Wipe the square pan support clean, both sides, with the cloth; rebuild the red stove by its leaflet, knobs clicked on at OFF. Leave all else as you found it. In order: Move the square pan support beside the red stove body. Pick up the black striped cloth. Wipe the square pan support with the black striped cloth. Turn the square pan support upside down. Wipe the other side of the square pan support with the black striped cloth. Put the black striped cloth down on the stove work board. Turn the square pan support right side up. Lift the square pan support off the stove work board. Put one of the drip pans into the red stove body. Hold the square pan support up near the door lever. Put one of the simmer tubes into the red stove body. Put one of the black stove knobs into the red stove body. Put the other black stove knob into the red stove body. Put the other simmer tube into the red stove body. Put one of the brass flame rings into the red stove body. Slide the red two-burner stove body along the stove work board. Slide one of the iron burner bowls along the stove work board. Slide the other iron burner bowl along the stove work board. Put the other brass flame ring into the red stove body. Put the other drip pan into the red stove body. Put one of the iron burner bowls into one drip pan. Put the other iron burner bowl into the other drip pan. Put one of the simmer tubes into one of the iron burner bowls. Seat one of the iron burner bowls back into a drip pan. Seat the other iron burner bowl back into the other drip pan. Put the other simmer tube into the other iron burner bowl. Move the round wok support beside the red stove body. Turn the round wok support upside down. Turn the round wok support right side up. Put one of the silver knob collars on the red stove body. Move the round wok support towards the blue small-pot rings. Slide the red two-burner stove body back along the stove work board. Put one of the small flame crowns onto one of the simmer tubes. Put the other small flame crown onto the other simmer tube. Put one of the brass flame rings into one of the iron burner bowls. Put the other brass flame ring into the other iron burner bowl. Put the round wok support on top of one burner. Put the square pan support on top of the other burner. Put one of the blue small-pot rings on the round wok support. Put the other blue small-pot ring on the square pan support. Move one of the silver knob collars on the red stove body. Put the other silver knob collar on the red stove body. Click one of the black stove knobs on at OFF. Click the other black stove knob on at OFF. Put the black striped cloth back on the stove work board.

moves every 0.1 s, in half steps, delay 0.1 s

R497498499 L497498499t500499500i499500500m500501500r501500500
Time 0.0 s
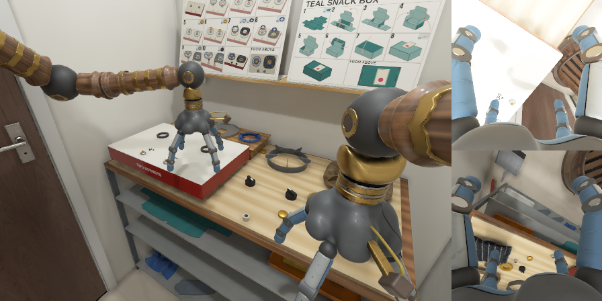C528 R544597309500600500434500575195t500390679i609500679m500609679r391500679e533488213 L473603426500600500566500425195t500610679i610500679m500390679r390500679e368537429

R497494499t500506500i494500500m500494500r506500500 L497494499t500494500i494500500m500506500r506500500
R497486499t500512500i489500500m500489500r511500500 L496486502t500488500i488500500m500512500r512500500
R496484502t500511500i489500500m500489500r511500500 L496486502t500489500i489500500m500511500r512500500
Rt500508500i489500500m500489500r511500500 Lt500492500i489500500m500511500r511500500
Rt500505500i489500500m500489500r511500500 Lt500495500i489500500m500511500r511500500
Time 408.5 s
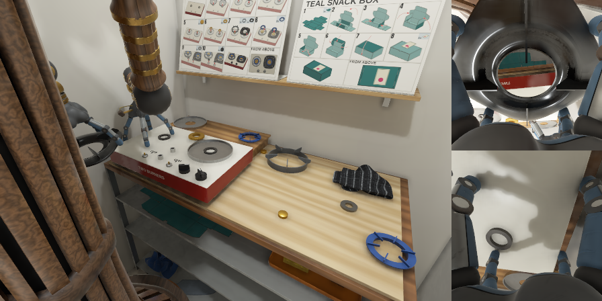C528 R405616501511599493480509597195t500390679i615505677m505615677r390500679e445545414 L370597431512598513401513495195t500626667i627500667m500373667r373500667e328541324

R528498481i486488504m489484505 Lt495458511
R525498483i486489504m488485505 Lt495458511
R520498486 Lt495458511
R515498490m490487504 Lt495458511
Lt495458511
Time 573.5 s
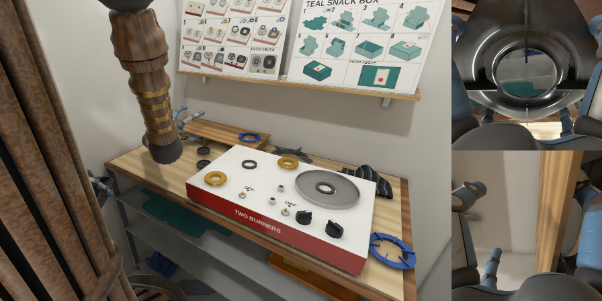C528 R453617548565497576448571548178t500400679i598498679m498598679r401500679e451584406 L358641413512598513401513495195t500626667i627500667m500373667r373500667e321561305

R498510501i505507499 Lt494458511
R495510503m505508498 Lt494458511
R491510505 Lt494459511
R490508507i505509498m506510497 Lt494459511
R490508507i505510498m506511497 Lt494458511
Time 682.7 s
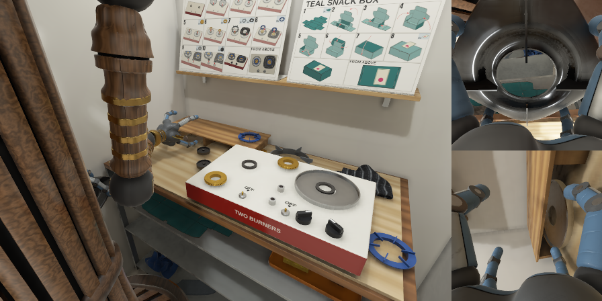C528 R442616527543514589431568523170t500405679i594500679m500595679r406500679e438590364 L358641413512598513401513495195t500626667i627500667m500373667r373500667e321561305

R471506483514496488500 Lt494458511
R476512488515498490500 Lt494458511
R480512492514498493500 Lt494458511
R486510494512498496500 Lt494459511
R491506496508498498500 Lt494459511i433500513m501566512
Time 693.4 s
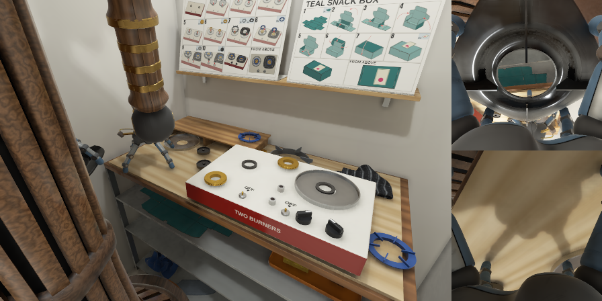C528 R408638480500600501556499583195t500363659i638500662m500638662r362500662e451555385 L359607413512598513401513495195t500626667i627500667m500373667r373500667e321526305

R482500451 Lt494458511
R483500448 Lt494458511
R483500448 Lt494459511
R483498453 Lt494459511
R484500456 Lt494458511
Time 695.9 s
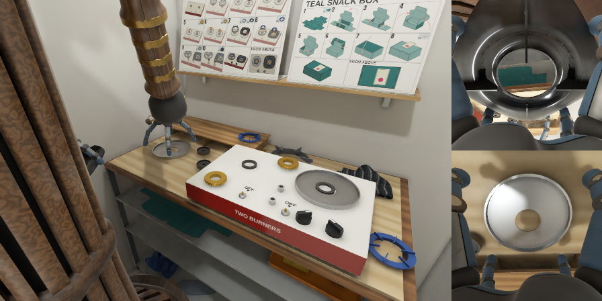C528 R428627506499600500482500598195t500378671i621500672m500621672r379500672e457550406 L359607413512598513401512495195t500626667i627500667m500373667r373500667e321526305

Rt500501500i498500501m500498501r502500501 Lt494458511
Rt500507503i490500504m500489504r510500503 Lt494458511
Rt500502502i503500500m500503500r496500499 Lt494458511r562500512
Rt500497499i507500497m500507497r493500497 Lt494458511
Rt500495498 Lt494458511
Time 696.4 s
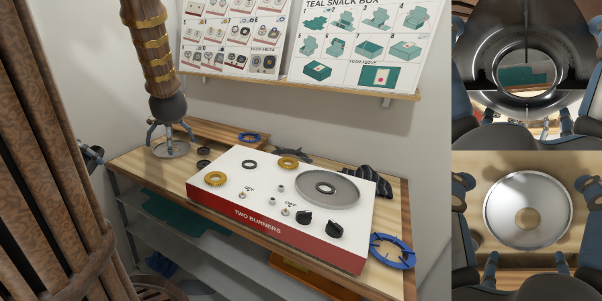C528 R428627507500600500481500598195t500385675i611500676m500611677r389500676e457549407 L359607413512598513401513495195t500626667i627500667m500373667r373500667e321526305

Lt494458511
Lt494458511
Lt494458511
Rr499500500 Lt494458511
Lt494458511r562499512
R499502498 Lt494458511
R500508500 Lt494458511
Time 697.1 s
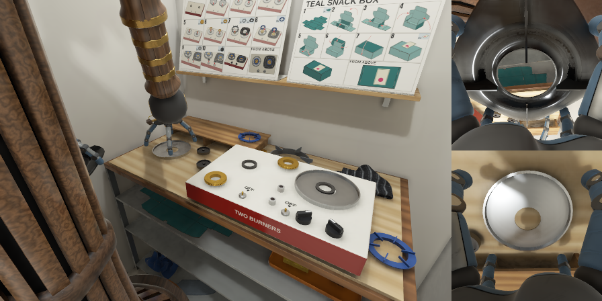C528 R428627507500600500481500598195t500380673i620500673m500620673r380500673e457549407 L359607413512598513401513495195t500626667i627500667m500373667r373500667e321526305

R501514502 Lt494458511
R501522502 Lt494458511
R501524502 Lt494459511
R501524502 Lt494459511
R500518500 Lt494458511
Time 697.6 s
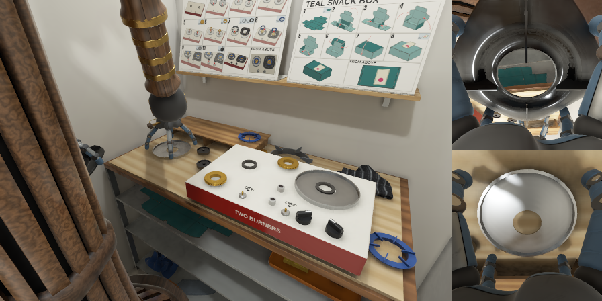C528 R428633507500600500481500598195t500380673i620500673m500620673r380500673e457549408 L359607413512598513401513495195t500626667i627500667m500373667r373500667e321526305

R501512497 Lt494458511
R501506497 Lt494458511
Lt494458511
Lt494458511
Rt500502502i498500502m500498502r503500502 Lt494458511
Rt500507505i492500505m500492505r509500505 Lt494459511
Rt500512506i488500506m500487506r513500506 Lt494459511
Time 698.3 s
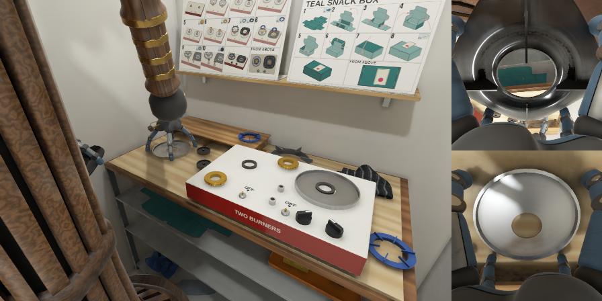C528 R428636508500600500481500598195t500381673i620500673m500620673r381500673e457549409 L359607413512598513401513495195t500626667i627500667m500373667r373500667e321526305

Rt500511504i486500504m500486504r513500504 Lt494458511
Rt500508502i488500502m500489502r511500502 Lt494458511
Ri490500501m500490501r511500501 Lt494458511
Rt500498499i498500501m500497501r502500501 Lt494458511
Rt500499500i487501504m500488504r512501504 Lt494458511
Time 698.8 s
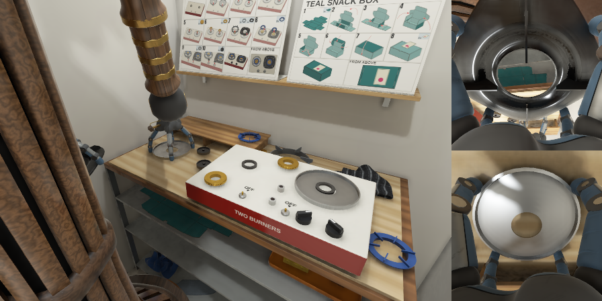C528 R428636508500600500481500598193t500393678i606499678m500605678r394499678e457549409 L359607413512598513401513495195t500626667i627500667m500373667r373500667e321526305

Rt500508503i475501506m500476506r524501506 Lt494458511
Rt500515504i465501505m500466505r534501505 Lt494459511
R501500497r534502505 Lt494459511
Rm500469504 Lt494458511
Lt494458511
R502494499 Lt494458511
R502488499 Lt494458511
R503476496 Lt494458511
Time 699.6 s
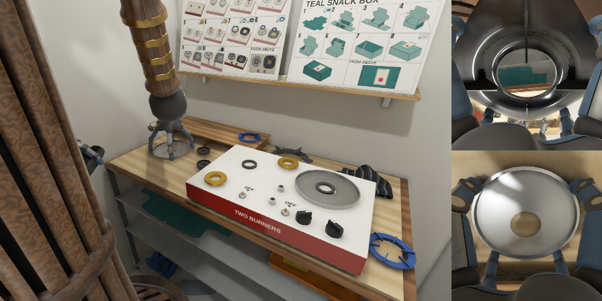C528 R428635508500600500481500598190t500393679i604498679m500602680r395498679e457549409 L359607413512598513401513495195t500626667i627500667m500373667r373500667e321526305

R505464493 Lt494458511
R512450485 Lt494459511
R519444477 Lt494459511
R529442465 Lt494458511
R539440458 Lt494458511
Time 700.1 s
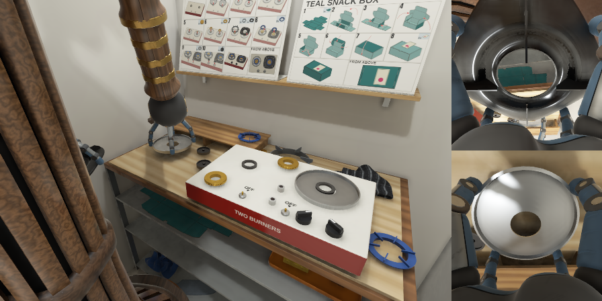C528 R432624504500600501481499598190t500393679i604498679m500602680r395498679e458551404 L359607413512598513401513495195t500626667i627500667m500373667r373500667e321526305

R545446452497498499500 Lt494458511
R551454449497496499500 Lt494458511i433500513
R555464445500494500500 Lt494458511
R559472443500492500500 Lt494458511
R560476442499490498500 Lt494458511
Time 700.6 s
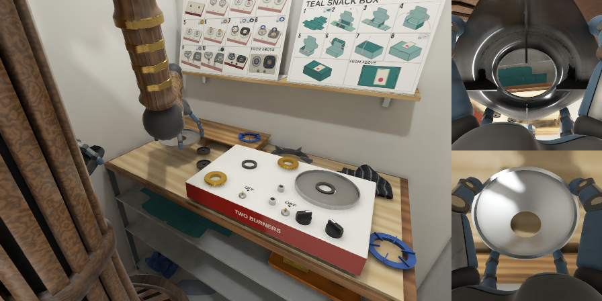C528 R445611491499600501477499597190t500393679i604498679m500602680r395498679e458555389 L359607413512598513401513495195t500626667i627500667m500373667r373500667e321526305

R562476441499490498500 Lt494458511
R562480441497492499500 Lt494458511m501566512
R565484442497494499500 Lt494458511
R568488445499496498500 Lt494458511
R569494447i466503505m500470504 Lt494458511r563499512
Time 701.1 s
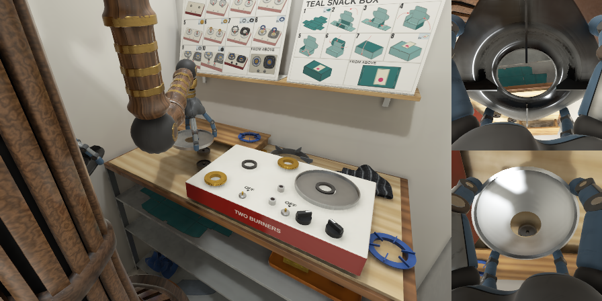C528 R462606475499600501470499595190t500393679i604498679m500602680r396498679e455557375 L359607413512598513401513495195t500626667i627500667m500373667r373500667e321526305

R570498448 Lt494458511
R570498448 Lt494458511r562499512
R571498450 Lt494458511i433499513
R572500447499500498500 Lt494458511
R571498450 Lt494459511r563499512
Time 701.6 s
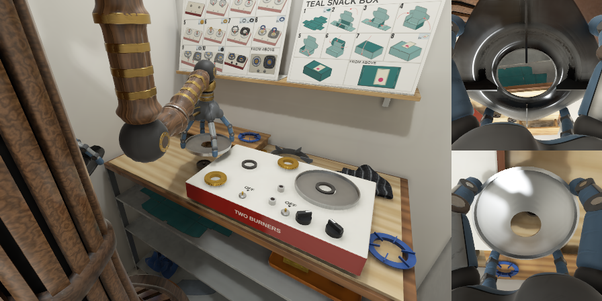C528 R481606461499600501469499595190t500393679i604498679m500602680r395498679e452557365 L359607413512598513401513495195t500626667i627500667m500373667r373500667e321526305

R570498448 Lt494459511
R571498450 Lt494458511r562499512
R571500450 Lt494458511
R568500449 Lt494458511
R568498449 Lt494459511r563499512
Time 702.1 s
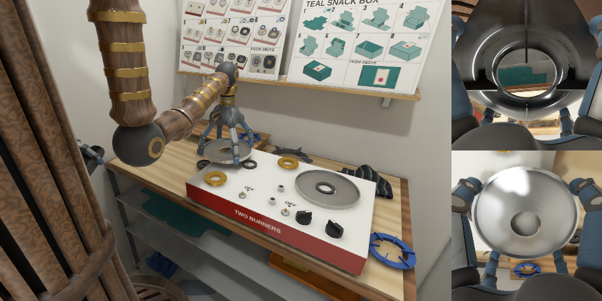C528 R501606448499600501469499595190t500393679i604498679m500602680r395498679e451557360 L359607413512598513401513495195t500626667i627500667m500373667r373500667e321526305

R566500453 Lt494459511
R563504457 Lt494458511r562499512
R552508465 Lt494458511
R538510474 Lt494458511
R524508481 Lt494459511r563499512
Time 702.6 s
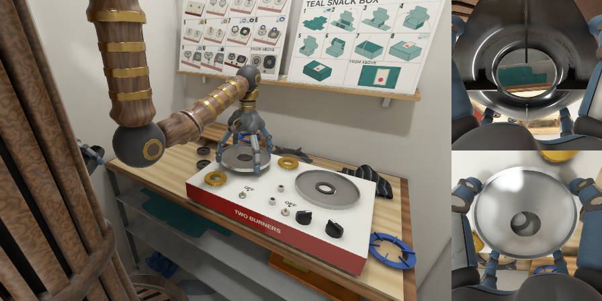C528 R517608436499600501469499595190t500393679i604498679m500602680r395498679e451557359 L359606413512598513401512495195t500626667i627500667m500373667r373500667e321526305

R512506489 Lt494459511
R504502495 Lt494458511r562499512
Lt494458511
Lt494458511
Lt494459511r563499512
Lt494459511
Lt494458511r562499512
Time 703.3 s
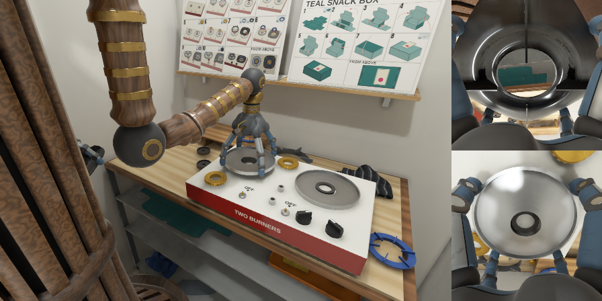C528 R520609435500600500469500595190t500393679i604498679m500602680r395498679e451557359 L359606413512598513401512495195t500626667i627500667m500373667r373500667e321526305

Lt494458511
Lt494458511
Ri466504505r534503505 Lt494459511r563499512
Lt494459511
Lt494458511r562499512
Lt494458511
R498500501 Lt494458511
R498502501 Lt494459511r563499512
R501508502 Lt494459511
R503514501 Lt494458511r562499512
R503516501499500498500 Lt494458511
R500514500 Lt494458511
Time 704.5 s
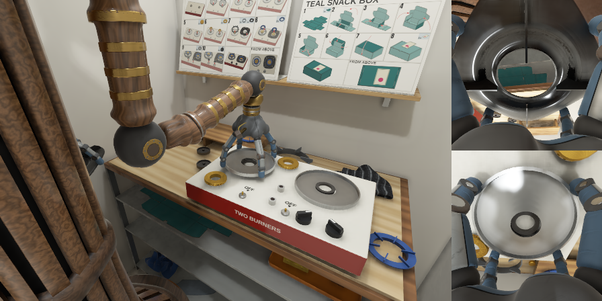C528 R520612435500600500469500595190t500393679i604499679m500602680r395498679e451557359 L359606413512598513401512495195t500626667i627500667m500373667r373500667e321526305

R498510501 Lt494459511r563499512
R499506498 Lt494459511
R499502498 Lt494458511r562499512
Lt494458511
Lt494458511
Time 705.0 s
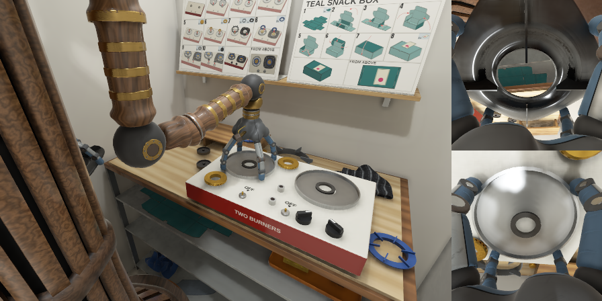C528 R520614435500600500469500595190t500393679i604499679m500602680r395498679e451557359 L359607413512598513401512495195t500626667i627500667m500373667r373500667e321526305

Lt494459511r563499512
Lt494459511
R500500500t500508502i481502504m500484503r519502504 Lt494458511r562499512
Rt500501500i498500500m500499500r502500500 Lt494458511
Rt500499500i501500500m500501500r499500500 Lt494458511
Rt500499500i501500500m500501500r499500500 Lt494459511r563499512
Rt500498501i501500501m500501501r498500501 Lt494459511
Rt500498501i502500501m500502501r498500501 Lt494458511r562499512
Rt500494497i508501498m500508498r493501498 Lt494458511
Rt500493496i509501496m500511496r492501496 Lt494458511
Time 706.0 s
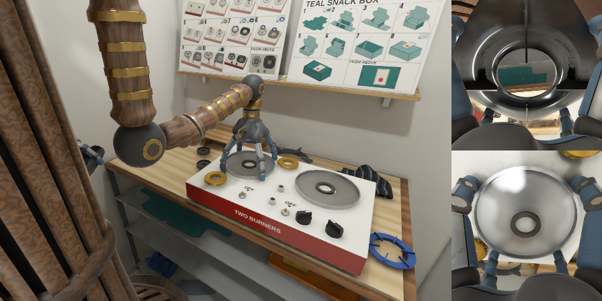C528 R521614435500600500469500595195t500389679i608498679m500606679r391498679e451557359 L359607413512598513401512495195t500626667i627500667m500373667r373500667e321526305

Rm500510495r493501496 Lt494459511r563499512
Ri504501498 Lt494459511
Rt500500499r498501499 Lt494458511r562499512
Lt494458511
Lt494458511
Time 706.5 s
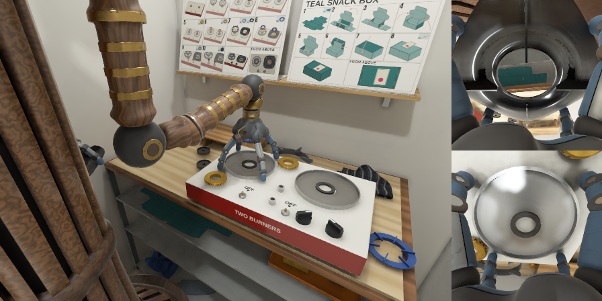C528 R521614435500600500469500595195t500383675i617500675m500617674r383500675e451557359 L359607413512598513401512495195t500626667i627500667m500373667r373500667e321526305

Lt494459511r563499512
R497494499 Lt494459511
R497486499 Lt494458511r562499512
R494476505 Lt494458511
R482468518 Lt494458511
R468468534 Lt494459511
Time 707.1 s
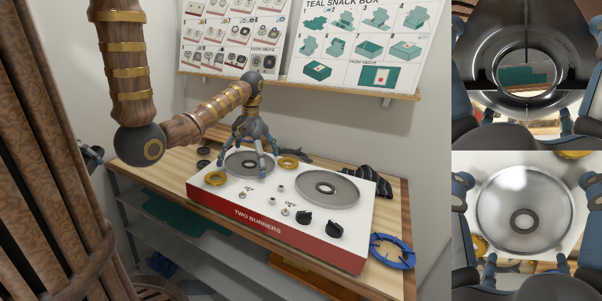C528 R520611436500600500469500595195t500383674i617500675m500617674r383500675e451557359 L359606413512598513401512495195t500626667i627500667m500373667r373500667e321526305

R454476550 Lt494459511m500566512
R455484552 Lt494458511r563499512
R465490541 Lt494458511
R478494523 Lt494458511r562499512
R488498508 Lt494459511
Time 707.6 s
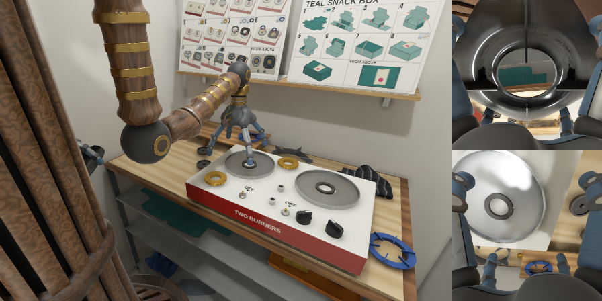C528 R510606448501600499469501595195t500383674i617500675m500617674r383500675e453557363 L359607413512598513401512495195t500626667i627500667m500373667r373500667e321526305

Lt494459511
Lt494458511i434499513
Lt494458511
Rm500499500 Lt494458511
Rt500502501i498500501m500498501r502500501 Lt494459511
Rt500504503i495500503m500495503r505500503 Lt494459511
Rt500506504i493500504m500494504r506500504 Lt494458511
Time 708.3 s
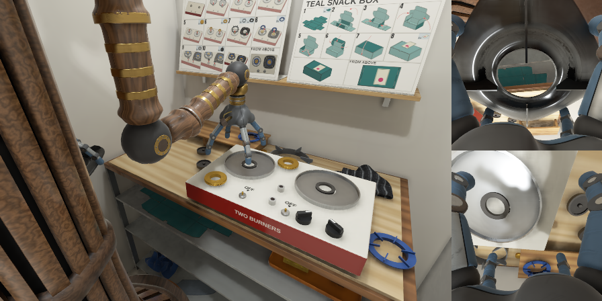C528 R509606449500600500469500595195t500383675i617500675m500617674r383500675e454557363 L359607413512598513401512495195t500626667i627500667m500373667r373500667e321526305

Rt500505503i494500503m500494503r506500503 Lt494458511
Rm500496502 Lt494458511
Lt494458511
Lt494459511
Lt494459511
R498498501t500505500i495500500m500494500r505500500 Lt494458511
R493498508t500511500i489500500m500489500r511500500 Lt494458511
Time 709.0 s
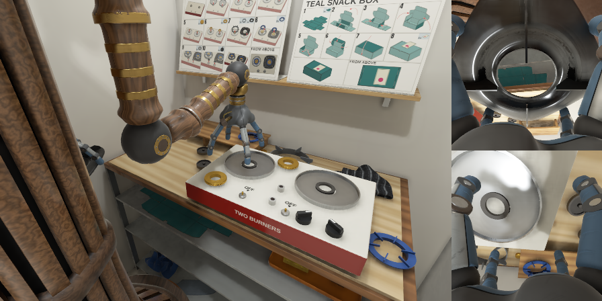C528 R509606449500600500469500595195t500390679i610500679m500610679r390500679e454557363 L359607413512598513401512495195t500626667i627500667m500373667r373500667e321526305

R484498517t500511500i488500500m500488500r512500500 Lt494458511
R473500527500502500500t500509500i489500500m500488500r511500500 Lt494458511
R464500539500504500500t500506500i489500500m500488500r511500500 Lt494458511
R457498549t500506500i488500500m500488500r511500500 Lt494458511
R453498553501504502500t500506500i488500500m500488500r512500500 Lt494458511
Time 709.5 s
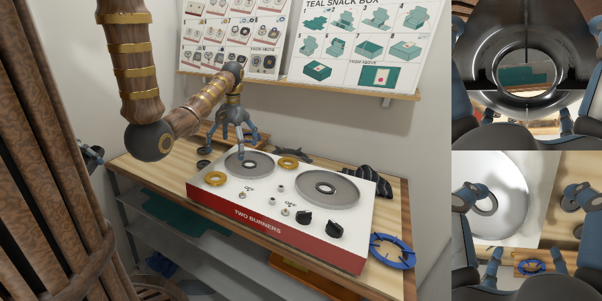C528 R504606455500600500471501596167t500405679i593500679m500592679r407500679e455557366 L359606413512598513401512495195t500626667i627500667m500373667r373500667e321526305

R453498553t500507500i488500500m500488500r512500500 Lt494459511
R453500553502504499500t500508500i488500500m500488500r512500500 Lt494459511
R452504551502504499500t500509500i488500500m500488500r512500500 Lt494458511
R453510549501504502500t500509500i488500500m500488500r512500500 Lt494458511
R457516547t500509500i488500500m500488500r512500500 Lt494458511
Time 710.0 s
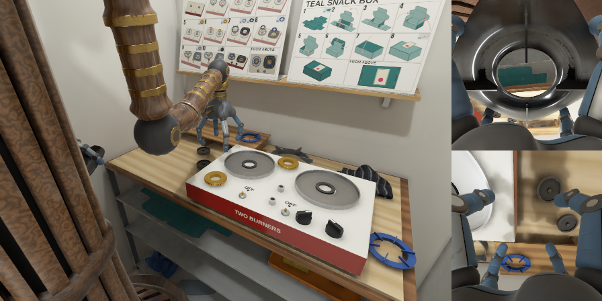C528 R491606470501600500474500597137t500417679i574500679m500573679r426500679e458557374 L359607413512598513401512495195t500626667i627500667m500373667r373500667e321526305

R457522547501502502500t500509500i488500500m500488500r512500500 Lt494458511
R457528547503504501500t500509500i488500500m500488500r512500500 Lt494458511
R458532546t500511500i488500500m500489500r512500500 Lt494458511
R458532546502502499500t500512500i495500500m500495500r505500500 Lt494458511
R460532545502504499500t500512500i495500500m500496500r505500500 Lt494459511
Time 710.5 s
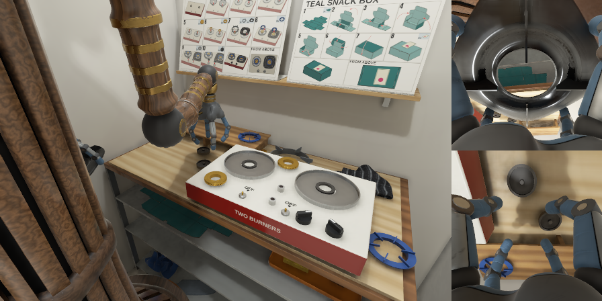C528 R479614483500600500477500597104t500432679i556500679m500555679r444500679e460556382 L359607413512598513401512495195t500626667i627500667m500373667r373500667e321526305

R459534543t500512500 Lt494459511
R465532538501502502500t500508498i485500496m500486496r515500496 Lt494458511
R471530531501502502500t500501500i499500500m500499500r501500500 Lt494458511
R479526520503502501500t500502501m500503501 Lt494458511
R488518511t500501501 Lt494458511
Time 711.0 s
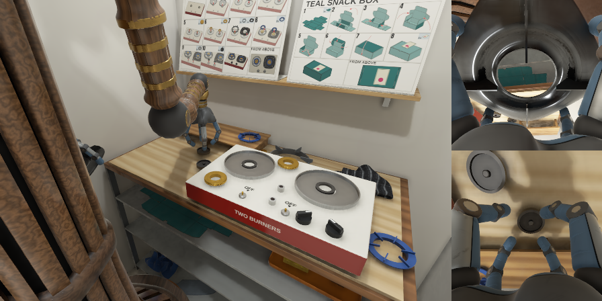C528 R470623495500600499480501598079t500447678i545500677m500545677r455500677e461554392 L359607413512598513401512495195t500626667i627500667m500373667r373500667e321526305

R496510502t500502500 Lt494458511
Rm500501500 Lt494458511
Rr499500500 Lt494458511
Lt494459511
Lt494459511
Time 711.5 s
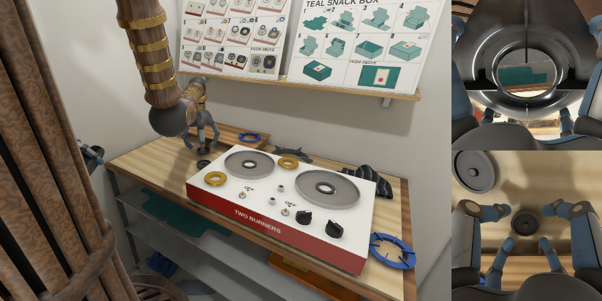C528 R468626496500600500480500598084t500448679i551500679m500552679r449500679e461554392 L359607413512598513401512495195t500626667i627500667m500373667r373500667e321526305

Lt494458511
Lt494458511
R503502501 Lt494458511
R505508504 Lt494458511
R508514507500502500500e513496512 Lt494458511
R510522506 Lt494458511
R508526503 Lt494458511
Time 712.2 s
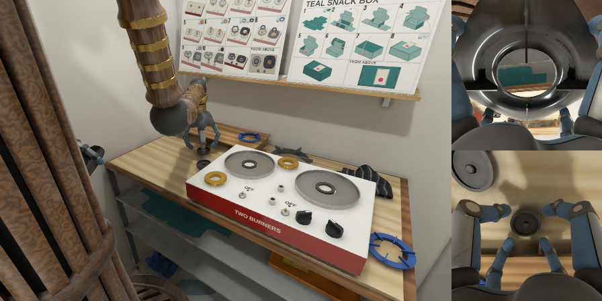C528 R469628497500600500481500598084t500448679i551500679m500552679r448500679e462553394 L359607413512598513401513495195t500626667i627500667m500373667r373500667e321526305

R502526499 Lt494459511
R500520500 Lt494459511
R503514501m497502500 Lt494458511
R504506503r499502500 Lt494458511
R504502503t500503500i498500500m497499500r502502500 Lt494458511
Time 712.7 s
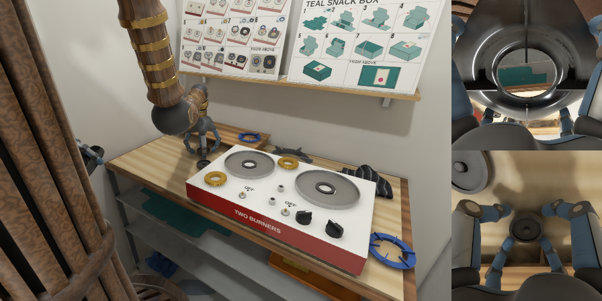C528 R469634497500600501481499598082t500448679i551500679m502550679r449499679e463553394 L359607413512598513401513495195t500626667i627500667m500373667r373500667e321526305

Rt500505500i495500500m498496500r505502500 Lt494458511
Rt500505500i495500500 Lt494458511
Rt500505500i495500500m498496500r505501500 Lt494458511
Rt500505500i495500500m498496500r505501500 Lt494458511
Rt500505500i495500500m498496500r505501500 Lt494459511
